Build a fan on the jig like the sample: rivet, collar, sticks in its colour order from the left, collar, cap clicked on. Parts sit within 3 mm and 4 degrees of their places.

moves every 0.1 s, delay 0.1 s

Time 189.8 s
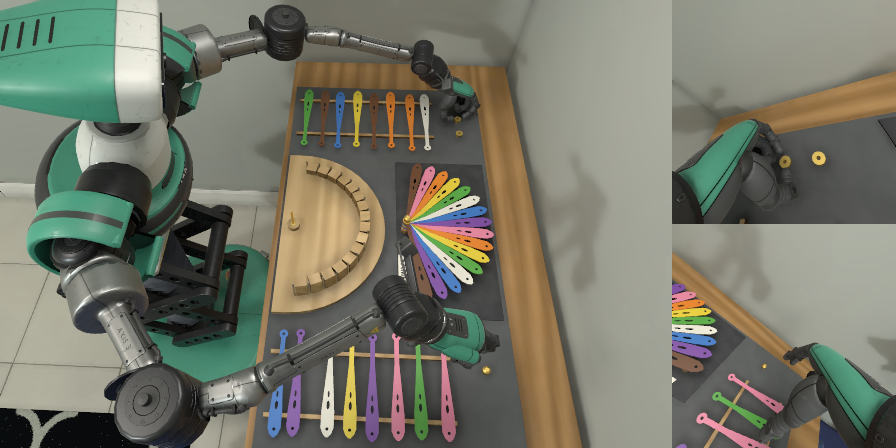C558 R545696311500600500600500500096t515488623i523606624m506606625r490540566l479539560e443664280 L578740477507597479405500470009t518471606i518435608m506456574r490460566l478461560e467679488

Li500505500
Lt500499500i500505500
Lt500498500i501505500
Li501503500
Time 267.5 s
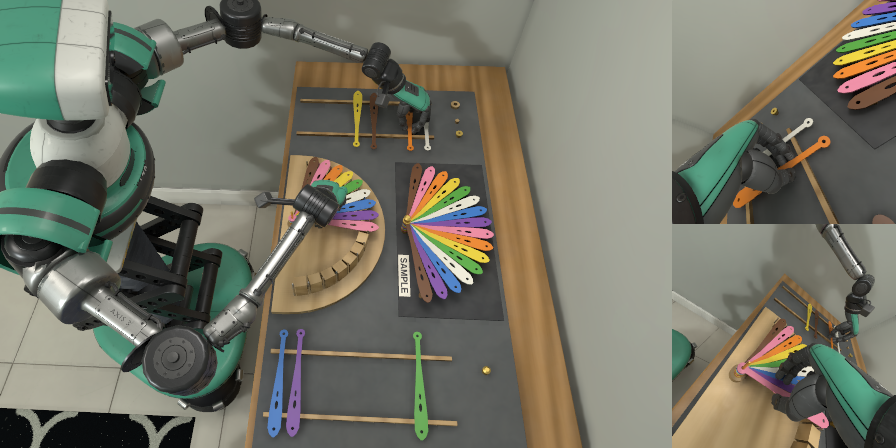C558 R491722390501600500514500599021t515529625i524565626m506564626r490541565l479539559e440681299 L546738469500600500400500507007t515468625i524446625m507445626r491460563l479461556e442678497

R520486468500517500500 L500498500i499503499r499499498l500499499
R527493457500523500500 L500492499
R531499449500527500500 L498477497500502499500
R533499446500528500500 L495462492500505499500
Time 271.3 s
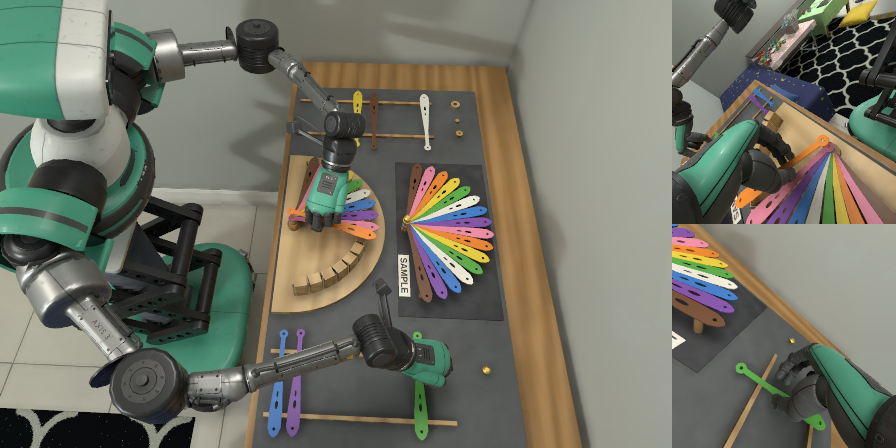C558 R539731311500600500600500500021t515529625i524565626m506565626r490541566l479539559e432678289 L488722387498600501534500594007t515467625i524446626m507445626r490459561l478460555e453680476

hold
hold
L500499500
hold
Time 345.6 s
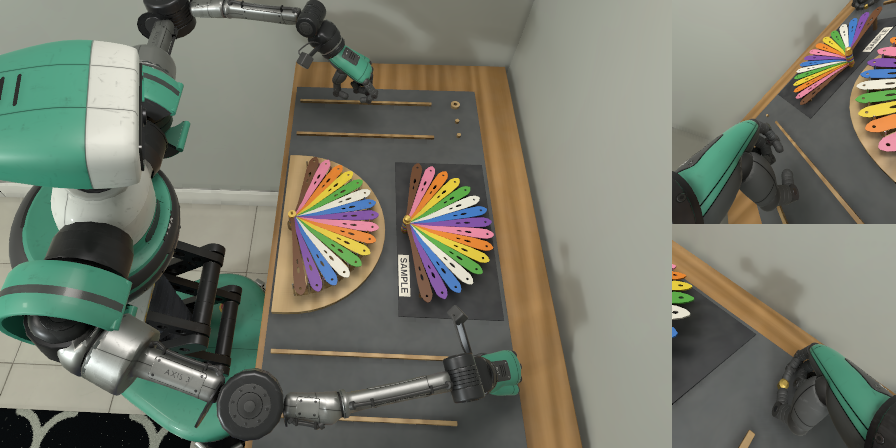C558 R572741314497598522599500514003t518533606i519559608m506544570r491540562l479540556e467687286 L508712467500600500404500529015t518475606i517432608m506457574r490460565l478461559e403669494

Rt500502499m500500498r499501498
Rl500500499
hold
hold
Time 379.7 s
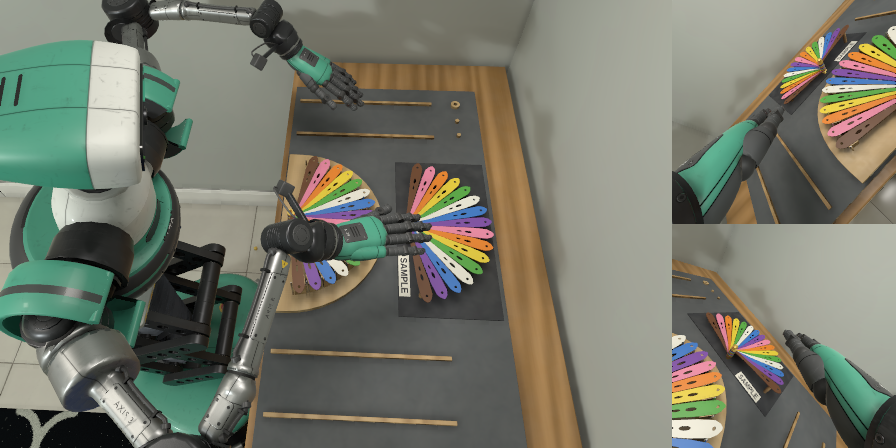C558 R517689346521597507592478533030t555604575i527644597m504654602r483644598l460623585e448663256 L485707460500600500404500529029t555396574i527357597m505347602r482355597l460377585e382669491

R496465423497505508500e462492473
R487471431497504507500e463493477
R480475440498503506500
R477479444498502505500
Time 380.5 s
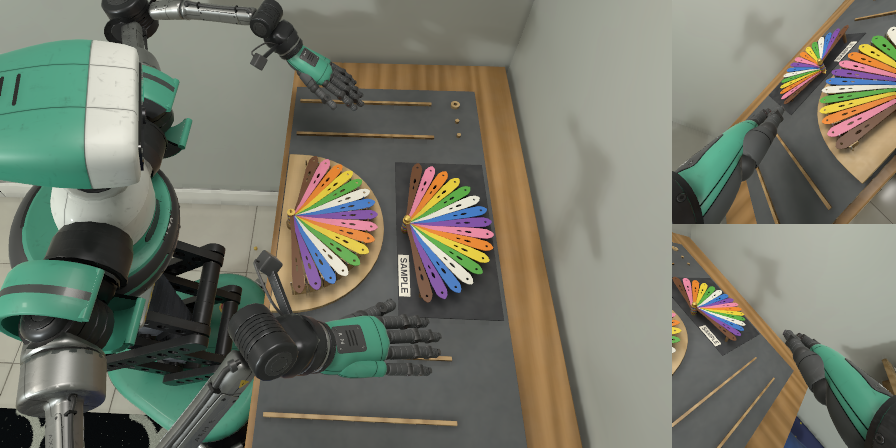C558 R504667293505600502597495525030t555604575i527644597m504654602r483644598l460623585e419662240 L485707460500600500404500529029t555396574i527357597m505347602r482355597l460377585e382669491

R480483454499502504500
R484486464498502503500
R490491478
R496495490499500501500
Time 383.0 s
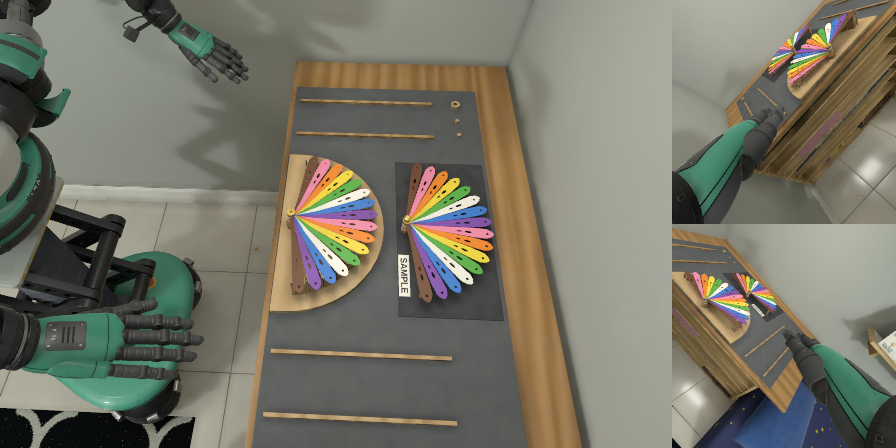C558 R421659299500600500597500523030t555604575i527644597m504654602r483644598l460623585e337663263 L411707484500600500404500529029t555396574i527357597m505347602r482355597l460377585e306669515

B474508500
B485504500
hold
hold
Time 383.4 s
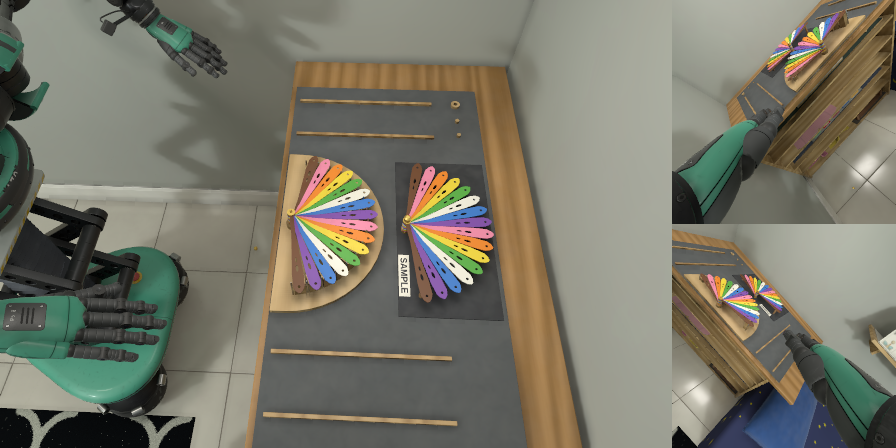C558 R412659301501600500597499523030t555604575i527644597m504654602r483644598l460623585e330663265 L401707487501600500404501529029t555396574i527357597m505347602r482355597l460377585e299669518

hold
hold
hold
hold
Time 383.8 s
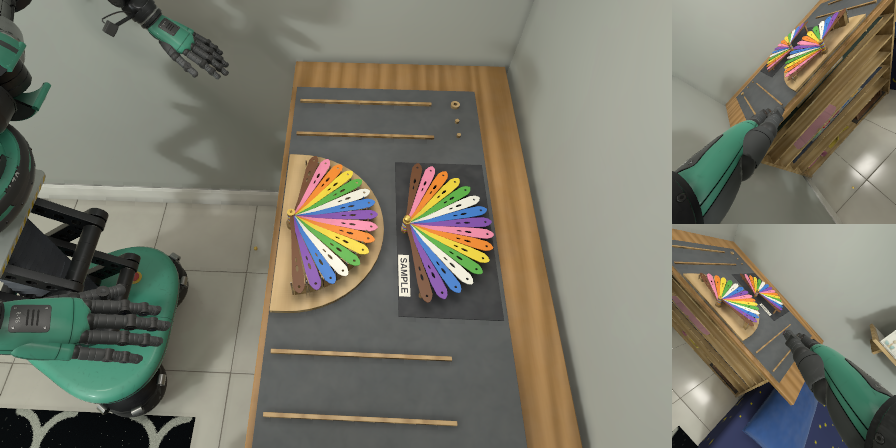C558 R413660301500600500597500523030t555604575i527644597m504654602r483644598l460623585e330663265 L403707487500600500404500529029t555396574i527357597m505347602r482355597l460377585e299669518

L501501500
L503503501501501500500
L505504503502501500500
L507505506504501500500
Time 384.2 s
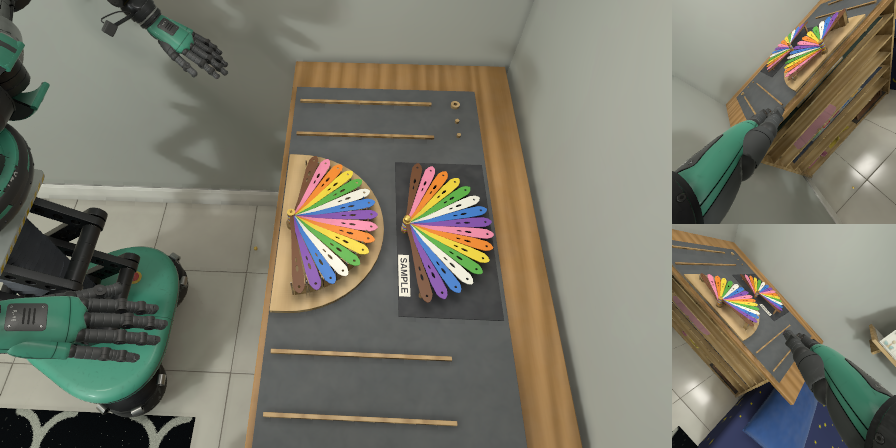C558 R413660301500600500597500523030t555604575i527644597m504654602r483644598l460623585e330663265 L403708487500600501405500530029t555396574i527357597m505347602r482355597l460377585e300669518

L510508509505501500500
R500500500 L513512511507503500500
L516515513509504500500
L519518514510504499500
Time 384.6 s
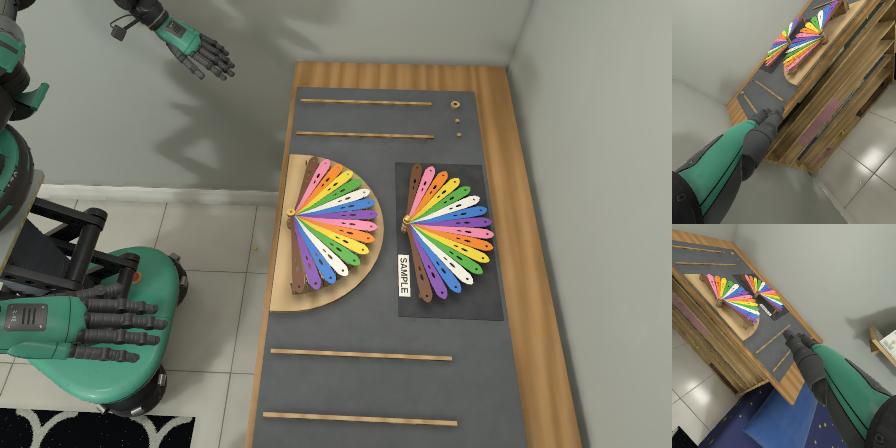C558 R413660301500600500597500523030t555604575i527644597m504654602r483644598l460623585e330663265 L408712491500600509406497533029t555396574i527357597m505347602r482355597l460377585e306668519

L520521516511504499500
L520523516511505500500
L520525515512506500500
L520526514512507500500
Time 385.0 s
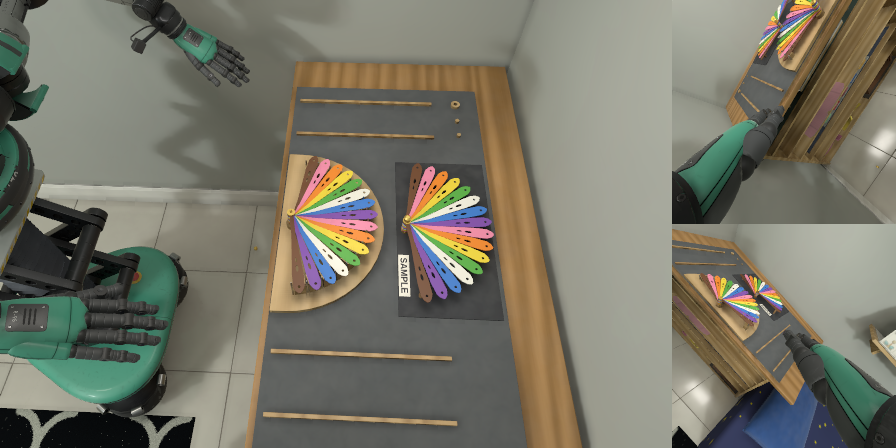C558 R413660301500600500597500523030t555604575i527644597m504654602r483644598l460623585e330663265 L416721498501597524408492538029t555396574i527357597m505347602r482355597l460377585e314668521

L519527513512507500500
L518528512511507500500
L516529511511508501500
L515530510511508501500
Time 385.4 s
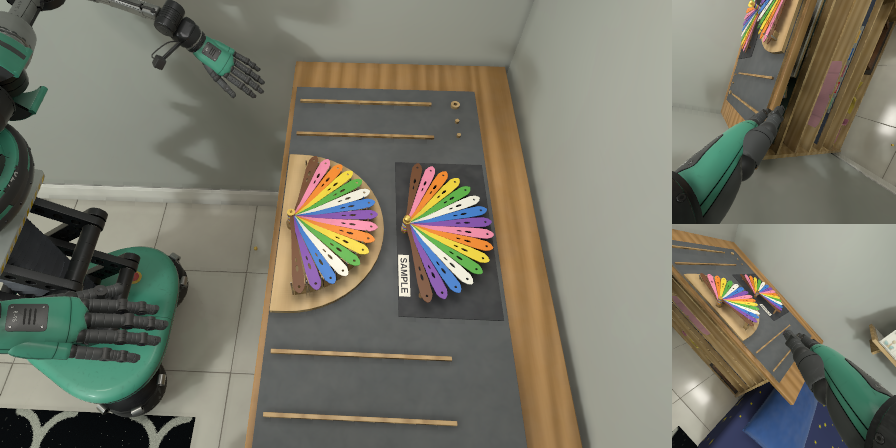C558 R413660301500600500597500523030t555604575i527644597m504654602r483644598l460623585e330663265 L424732504504592539412484545029t555396574i527357597m505347602r482355597l460377585e323670521

L514532509510508501500
L513533508510509501500
L511534507510509501500
L509536505510509501500
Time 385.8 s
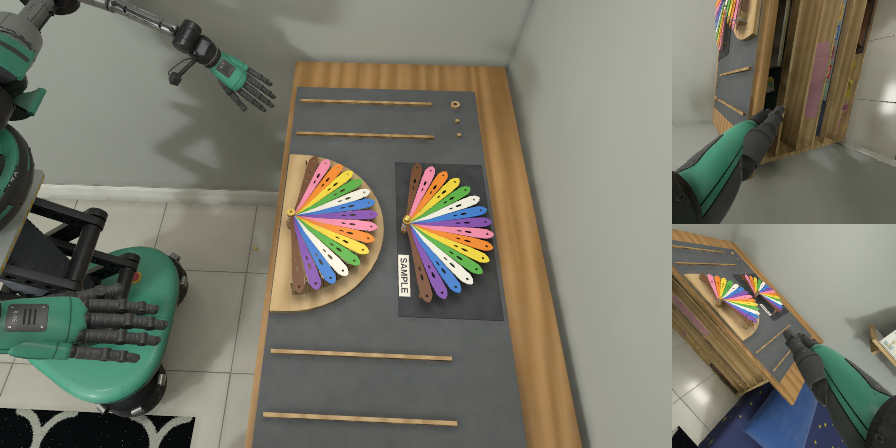C558 R413660301500600500597500523030t555604575i527644597m504654602r483644598l460623585e330663265 L429745508507586551419475553029t555396574i527357597m505347602r482355597l460377585e331673520

L508536504510510502500
L506537503510510502500
L504538502509510502500
L501540500509510502500
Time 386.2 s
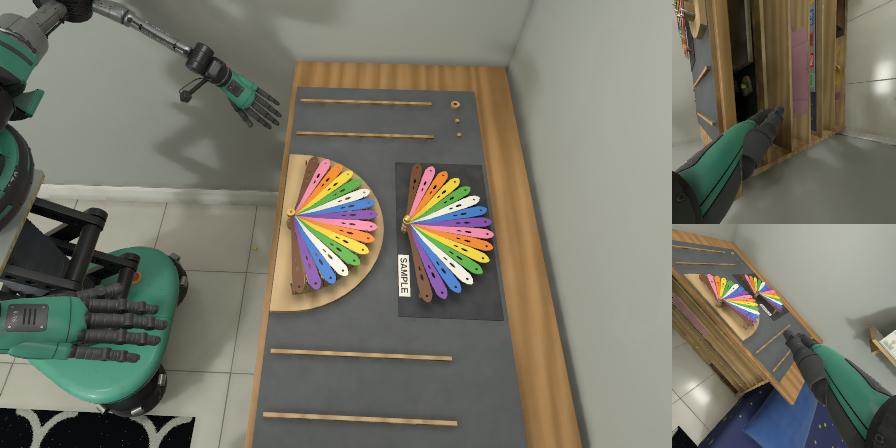C558 R413660301500600500597500523030t555604575i527644597m504654602r483644598l460623585e330663265 L433760510512578561427465559029t555396574i527357597m505347602r482355597l460377585e339678518

L500540499509511503500e517509494
L498541498508511503500
L497540498508511503500
L492543496508511504500
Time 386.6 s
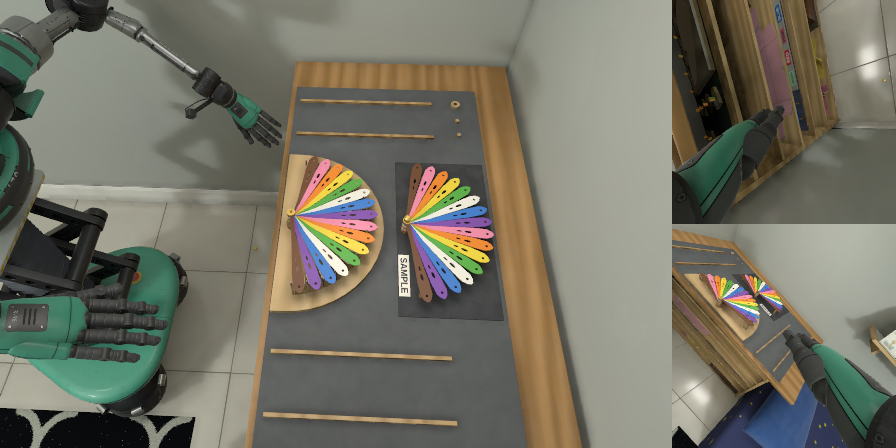C558 R413660301500600500597500523030t555604575i527644597m504654602r483644598l460623585e330663265 L433776510519571568438455564029t555396574i527357597m505347602r482355597l460377585e346683516

L491542495508512503500
L488543494507512504500
L486543493506512504500
L483543491506512504500
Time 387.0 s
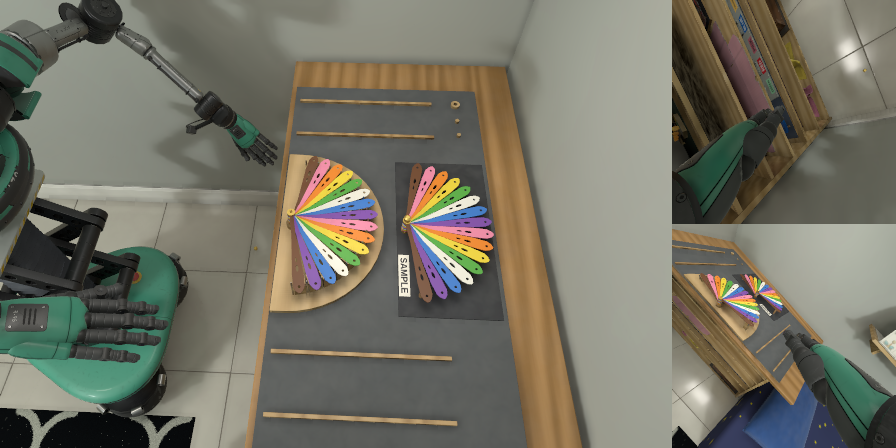C558 R413660301500600500597500523030t555604575i527644597m504654602r483644598l460623585e330663265 L429794508526565572452444568029t555396574i527357597m505347602r482355597l460377585e351690512

L480543490506513504500
L478543489506513505500
L476543489506513505500
L473543488505513505500
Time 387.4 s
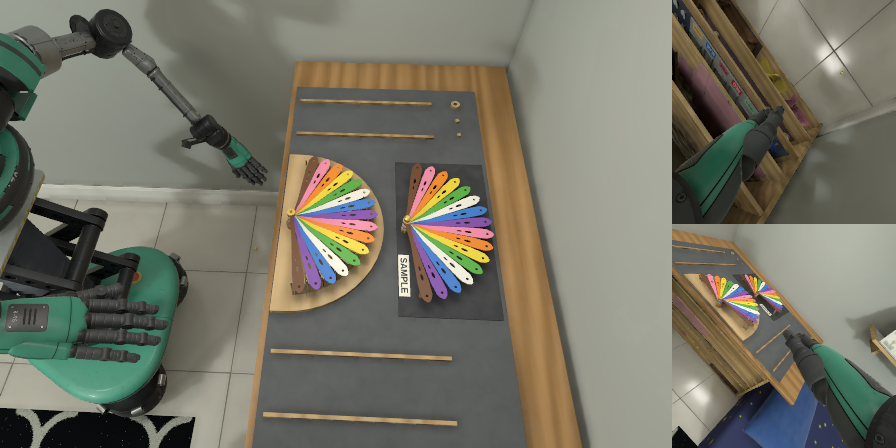C558 R413660301500600500597500523030t555604575i527644597m504654602r483644598l460623585e330663265 L421811504535560572468436570029t555396574i527357597m505347602r482355597l460377585e353699507

L470542487505513505500
L467541486505513506500
L465540484504514506500e500522485
L462539484504514506500
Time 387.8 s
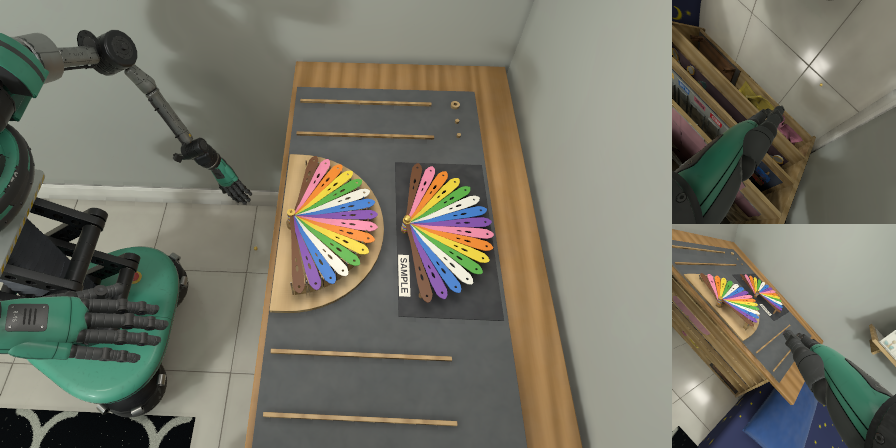C558 R413660301500600500597500523030t555604575i527644597m504654602r483644598l460623585e330663265 L409829499544558569487429569029t555396574i527357597m505347602r482355597l460377585e353709501

L460538483503514506500
L457537482503514507500
L457534481502513507500
L458530482502512506500
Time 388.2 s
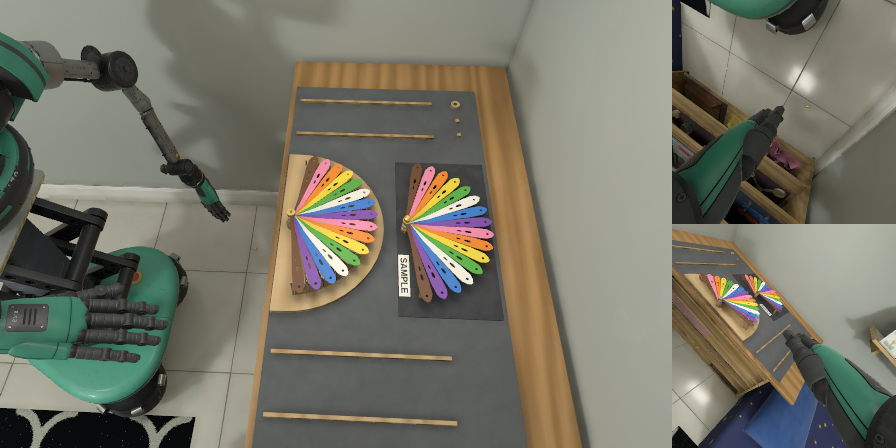C558 R413660301500600500597500523030t555604575i527644597m504654602r483644598l460623585e330663265 L393844491551560562507425566029t555396574i527357597m505347602r482355597l460377585e350719495

L461526484501511505500
L467521487501509504500
L473516489500507504500
L480511491500505503500
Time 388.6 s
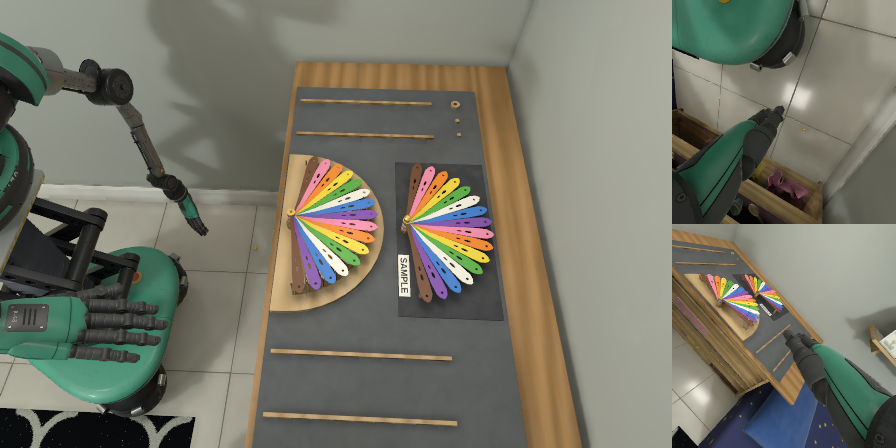C558 R413660301500600500597500523030t555604575i527644597m504654602r483644598l460623585e330663265 L378854485556562555521425563029t555396574i527357597m505347602r482355597l460377585e345725490

L486507495500504502500
L492503497
L497501499
hold
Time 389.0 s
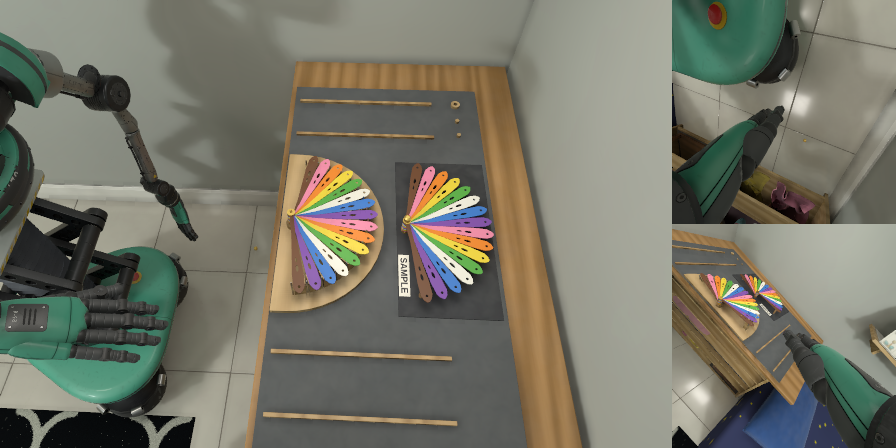C558 R413660301500600500597500523030t555604575i527644597m504654602r483644598l460623585e330663265 L373857482557563552526426562029t555396574i527357597m505347602r482355597l460377585e344726489

hold
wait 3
L501500500
hold
hold
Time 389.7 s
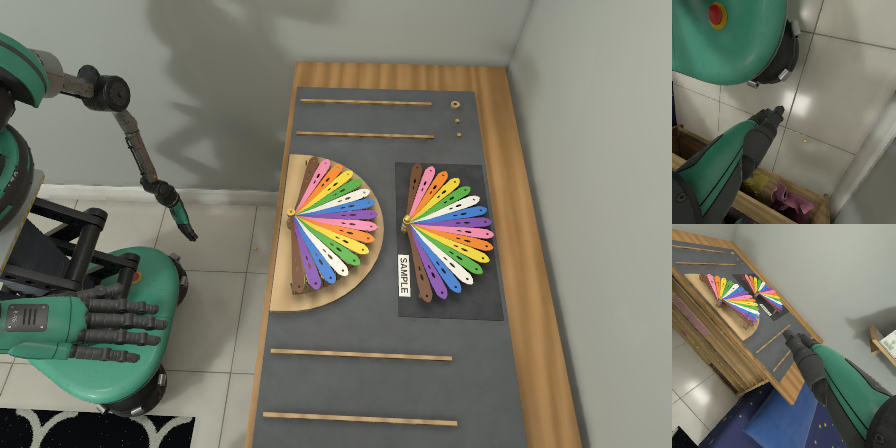C558 R413660301500600500597500523030t555604575i527644597m504654602r483644598l460623585e330663265 L373857482557563552526426562029t555396574i527357597m505347602r482355597l460377585e344727489

hold
R500502500 L499502500
R501507500e504510500 L498507500500500501500e499507502
R502514500500500501500e508520500 L497513500e497515505
R502522500e511529500 L497520501e496522507
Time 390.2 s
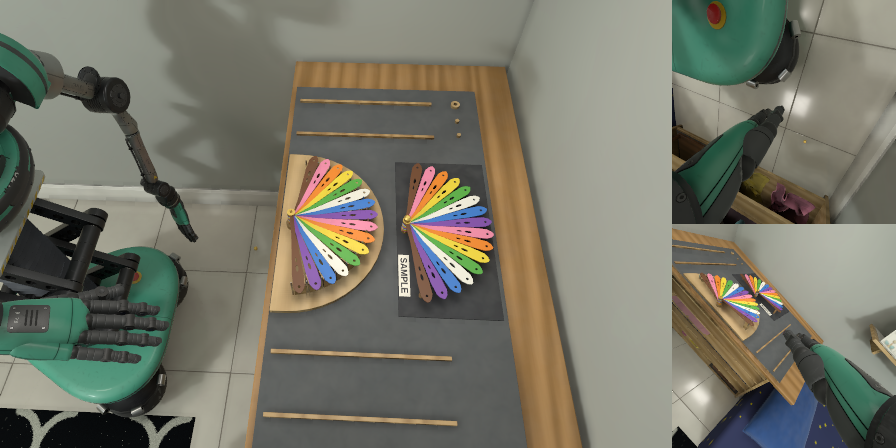C558 R413663301500600500597500523030t555604575i527644597m504654602r483644598l460623585e331667265 L372860482556564552527426562029t555396574i527357597m505347602r482355597l460377585e343730489

R502526500e508531499 L499525501e494527504
R501529500e505531498 L499529500e495530501
R500525500e506529499 L498526500500500501500e497527504
R500522500e508528499 L499522499e499524507
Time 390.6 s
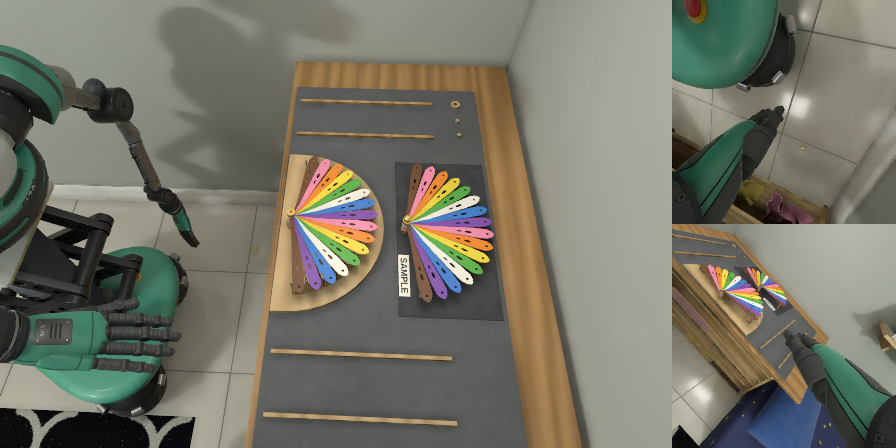C558 R414675301499600500597501523030t555604575i527644597m504654602r483644598l460623585e333679265 L371871482556564552527426562029t555396574i527357597m505347602r482355597l460377585e342741490

R501521500500500501500e509528499 L499521500e499523508
R501522500e509528499 L500522500e499524507
R500521500e509529499 L500522500e499524507
R499522500e509530499 L500521501e499524507
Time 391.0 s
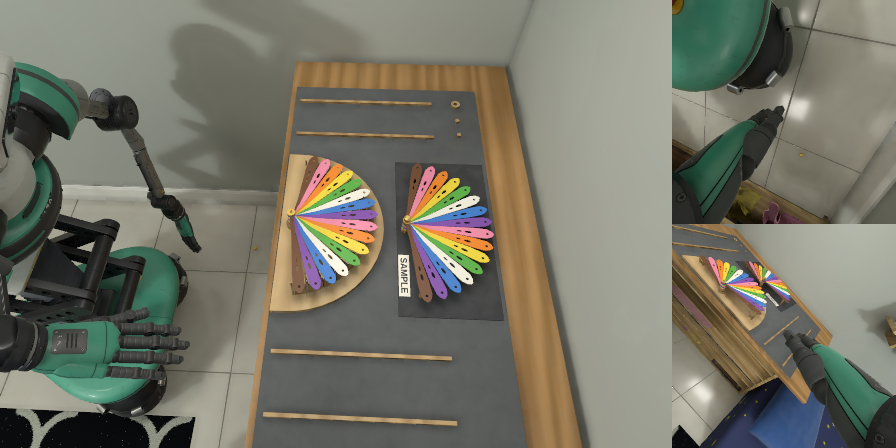C558 R415684301499600500597501523030t555604575i527644597m504654602r483644598l460623585e337691264 L371881483555565552528426562029t555396574i527357597m505347602r482355597l460377585e341751493

R499520500e510529499 L500519500e499522508
R500519500e510528500 L500519500e500522508
R500519500e511528500 L501520500e499523507
R500519500e511529500 L501520500e499524507
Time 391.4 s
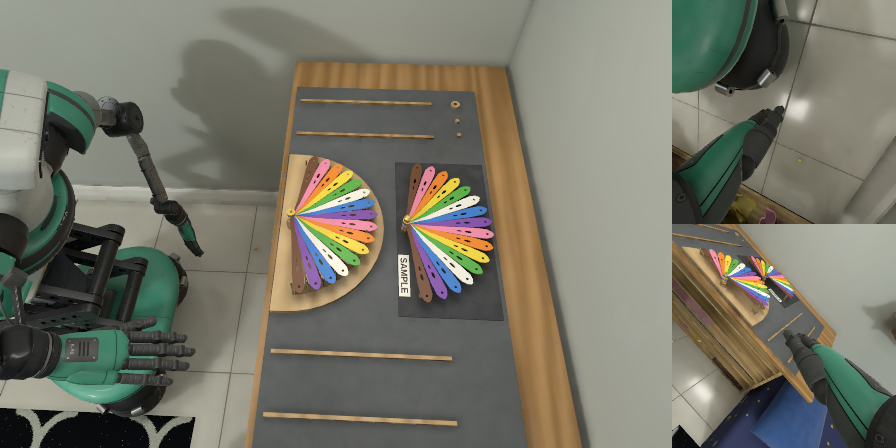C558 R414692301499600500597501523030t555604575i527644597m504654602r483644598l460623585e340703264 L371889482555565552528426562029t555396574i527357597m505347602r482355597l460377585e341760496

R499520500500500500500e512531500 L502520500e498524507
R498518500e515533500 L502520500500501499500e498524507
R497515500500500499500e522534501 L503516500e498521509
R497507500e526529502 L504509500500500498500e498515509
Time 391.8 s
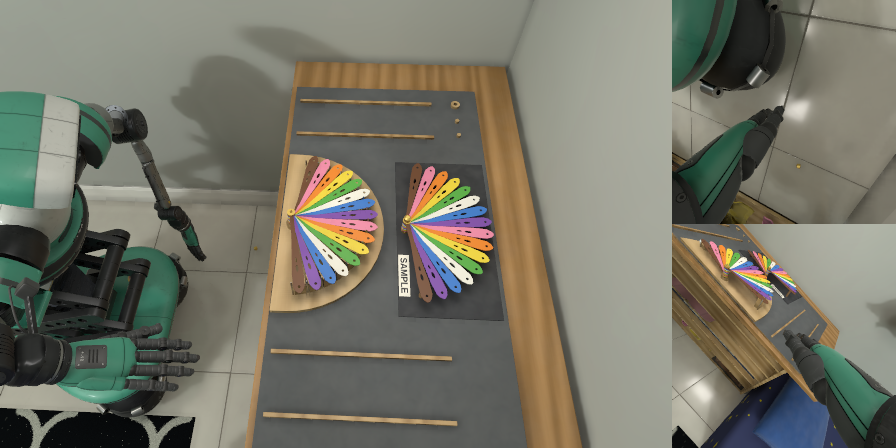C558 R414700301500600500597500523030t555604575i527644597m504654602r483644598l460623585e346716264 L372897483556564552528426562029t555396574i527357597m505347602r482355597l460377585e340769499

R497501500e519517502 L504503500e496507505
Re507503501
L501499501
hold
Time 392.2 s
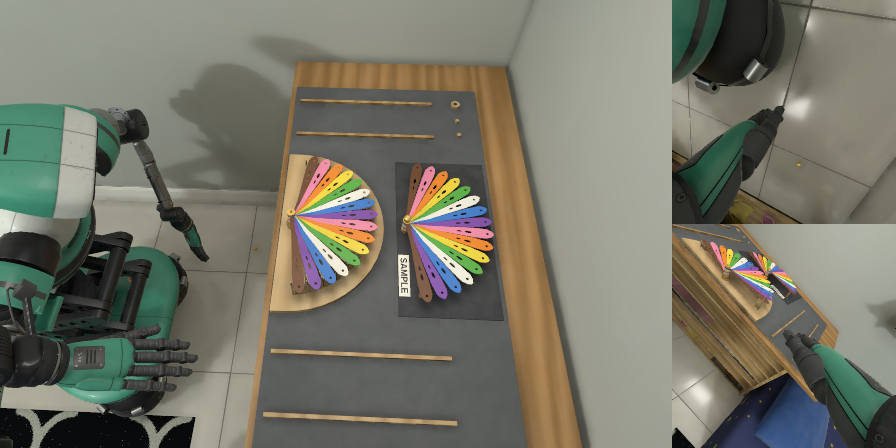C558 R413700301500600500597500523030t555604575i527644597m504654602r483644598l460623585e351720265 L373897483557564552526426562029t555396574i527357597m505347602r482355597l460377585e340771501

hold
hold
Lt502501501i501500500
Lt507505503i503499498m500499498r499500499l499500500
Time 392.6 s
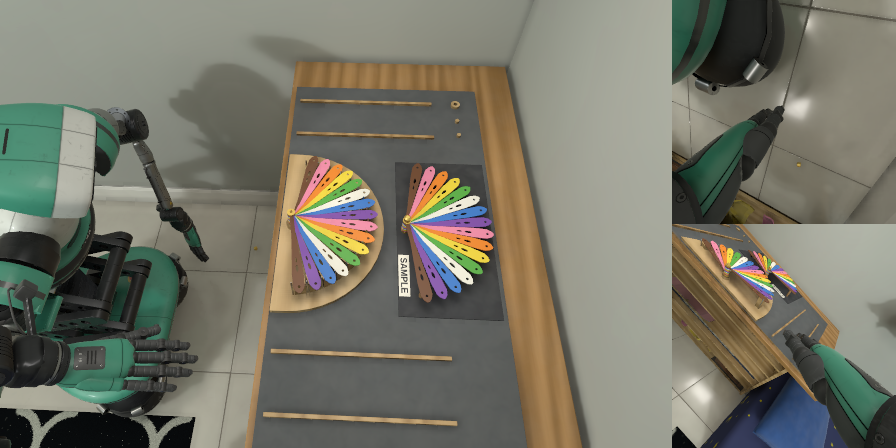C558 R413700301500600500597500523030t555604575i527644597m504654602r483644598l460623585e351720265 L373897483557564552526426562030t556396574i527357597m505347602r482355597l460377585e340771501

Lt509509507i506498497m501497497r497499498l497499499
Lt509512510i506497497m501496496r496497497l494499498
Lt508510507r496497497l492499498
Lt503506505
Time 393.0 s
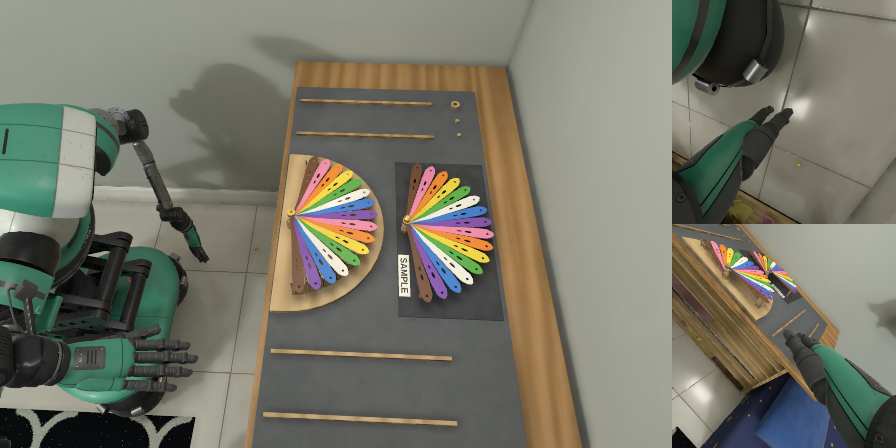C558 R413700301500600500597500523030t555604575i527644597m504654602r483644598l460623585e351720265 L373897483557564552526426562045t566408584i534354593m505343598r478352594l454376583e340771501

Lt502502502
Lt501502501
Lt502502500
L500502498500501500500t501502501
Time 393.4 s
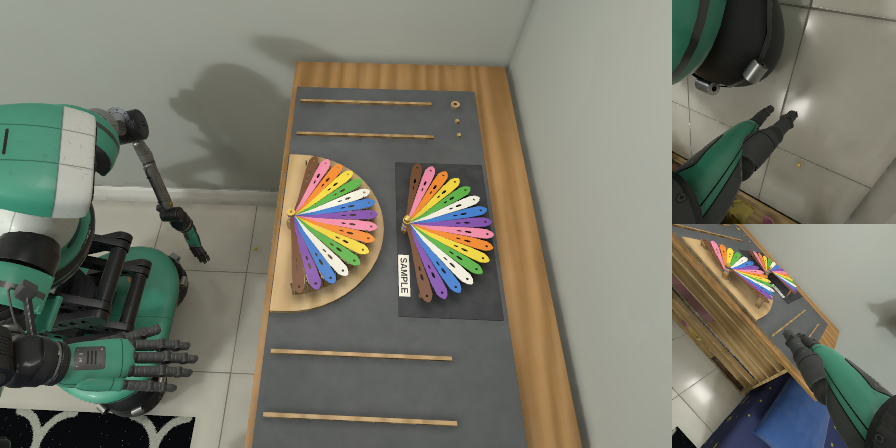C558 R413700301500600500597500523030t555604575i527644597m504654602r483644598l460623585e351720265 L373897483557564552526426562047t568411586i534354593m505343599r477352593l451377584e340771501

L500504496500503500500
L501509493500506500500
L503513489500509500500
L504516487501510500500
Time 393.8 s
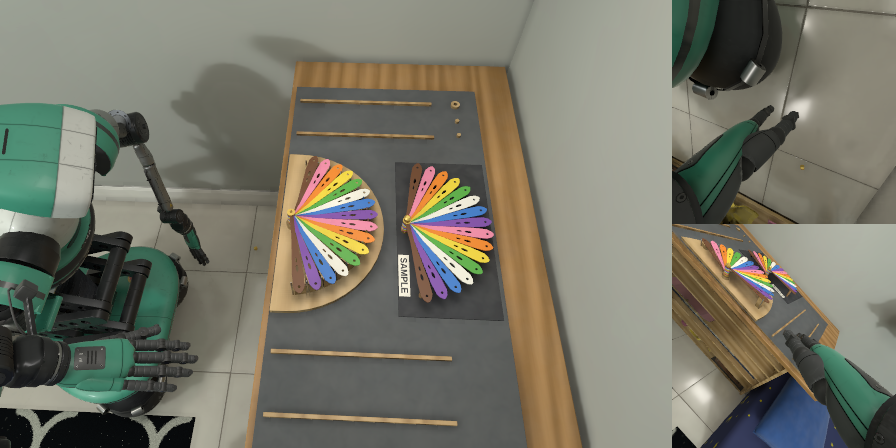C558 R413700301500600500597500523030t555604575i527644597m504654602r483644598l460623585e351720265 L374901480560564548531426559049t569412587i534354593m505343599r477352594l451377584e340774498

L505518485500511500500
L504518485500512500500
L504518485500512500500
L504517486500511501500
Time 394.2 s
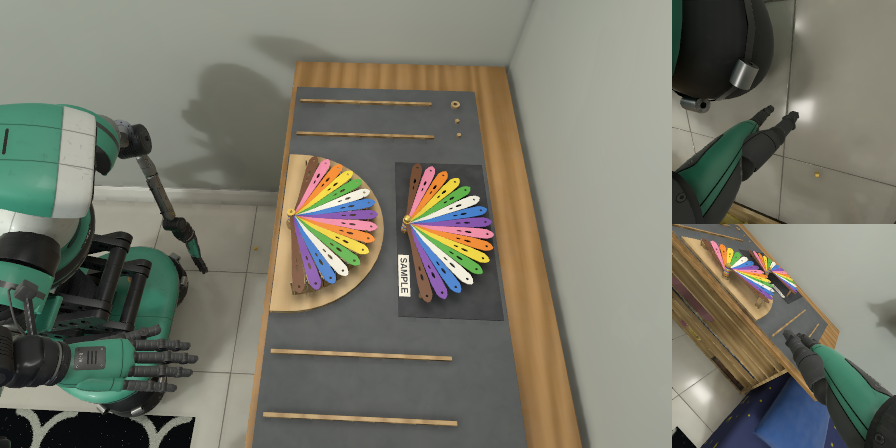C558 R413700301500600500597500523030t555604575i527644597m504654602r483644598l460623585e351720265 L376908473568563538540425553049t569412587i534354593m505343599r477352594l451377584e342780491

L503516487500510501500
L502511491500507500500
L501506495500504500500
L500502499
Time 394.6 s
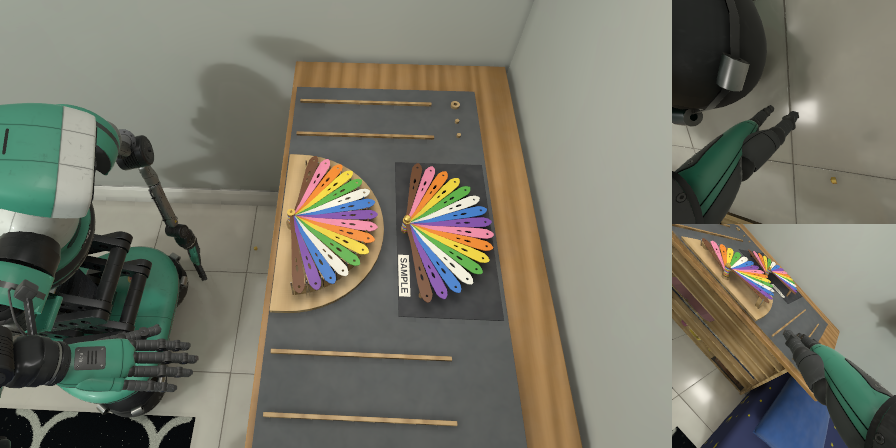C558 R413700301500600500597500523030t555604575i527644597m504654602r483644598l460623585e351720265 L377913469571563530546425548049t569412587i534354593m505343599r477352594l451377584e343784486

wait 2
L500500500
B501501499
B503506495
B507517488
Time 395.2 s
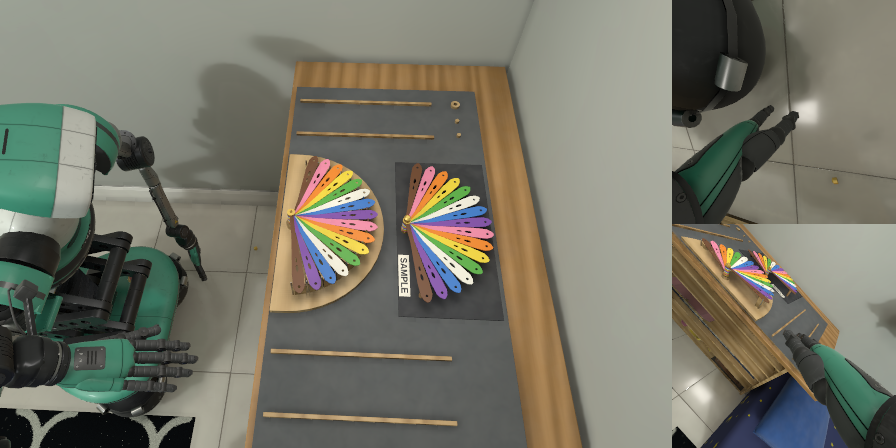C558 R413700301500600500597500522030t555604575i527644597m504654602r483644598l460623585e351720265 L378913469571563530546425548049t569412587i534354593m505343599r477352594l451377584e344784486

B513530479
B518542471
B522551464
B525557459
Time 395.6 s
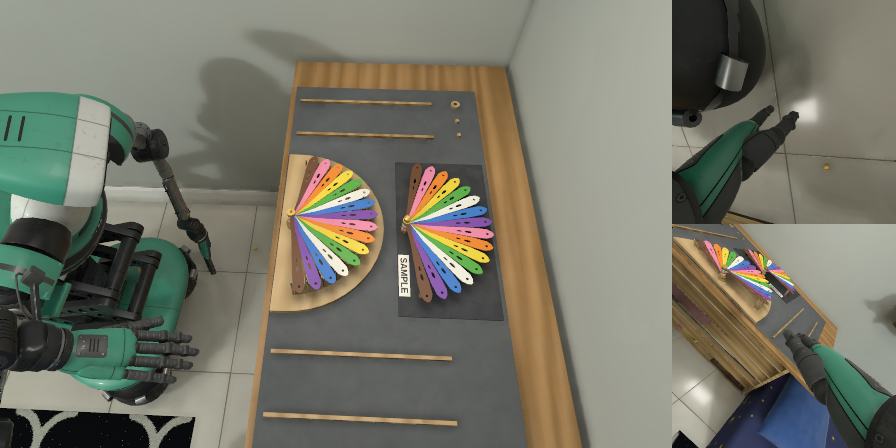C558 R413700308500600500599500515030t555604575i527644597m504654602r483644598l460623585e348720277 L391913479573564525550426544049t569412587i534354593m505343599r477352594l451377584e358784498

B527560456
B527561456
B526559458
B523554461
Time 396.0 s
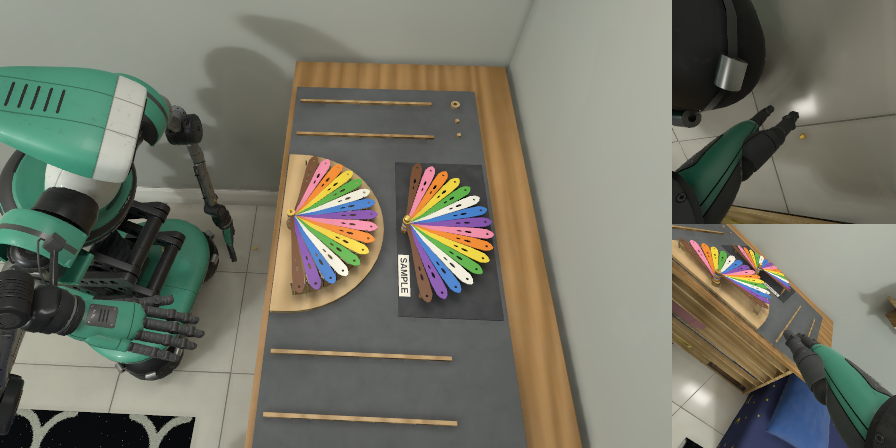C558 R414700319500600500600500503030t555604575i527644597m504654602r483644598l460623585e346720296 L413913491576564515555426538049t569412587i534354593m505344599r477352594l451377584e383784514

B520545467
B515535474
B510523483
B504511492
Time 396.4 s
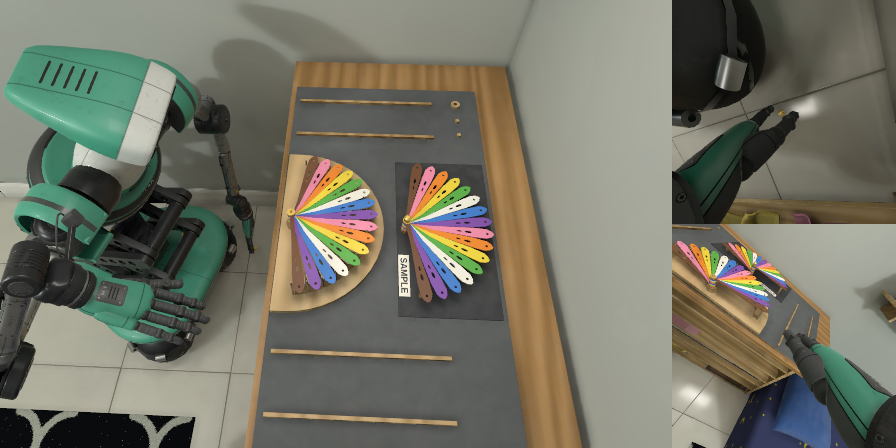C558 R416700326500600500600500495030t555604575i527644597m504654602r483644598l460623585e346720308 L428913497576564509558426534049t569412587i534354593m505344599r477352594l451377584e400784522

hold
hold
hold
hold
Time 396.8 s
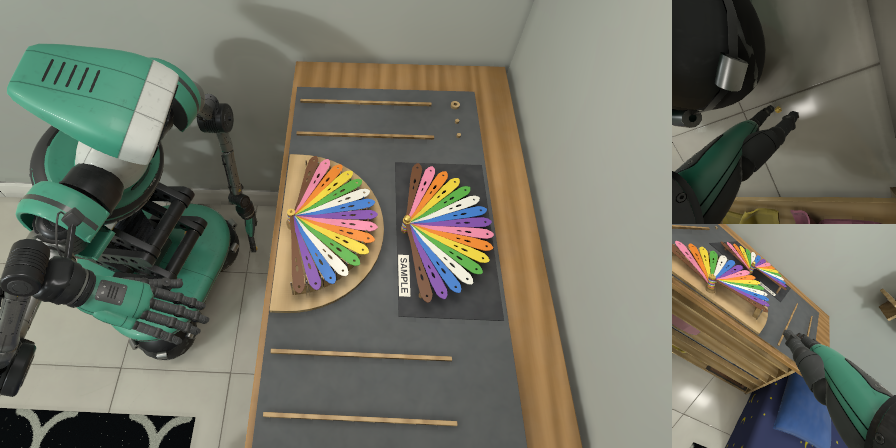C558 R415700326500600500600500494030t555604575i527644597m504654602r483644598l460623585e345720308 L428913497577564509558426533049t569412587i534354593m505344599r477352594l451377584e400784522

hold
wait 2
L500501500
L501503501
L502505501499500500500
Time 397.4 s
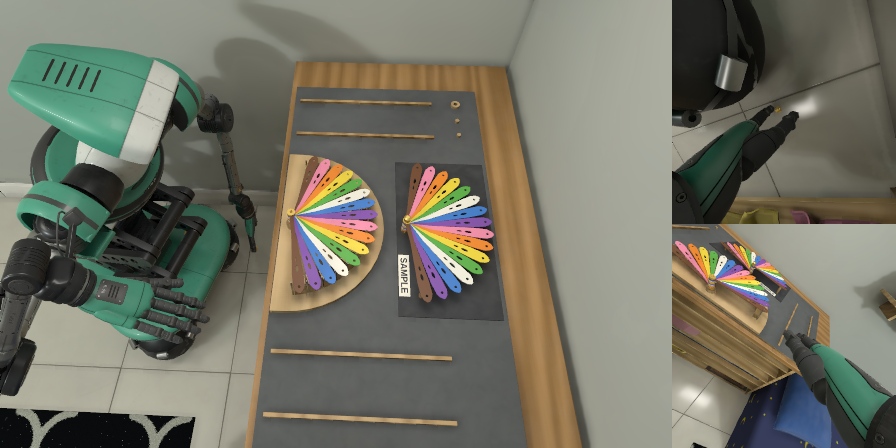C558 R416700326500600500600500494030t555604575i527644597m504654602r483644598l460623585e346720308 L428914497577564509558426533049t569412587i534354593m505344599r477352594l451377584e400784522

L502507502498500499500
L502509502498500499500
L502510502498500499500
L504509501498500499500
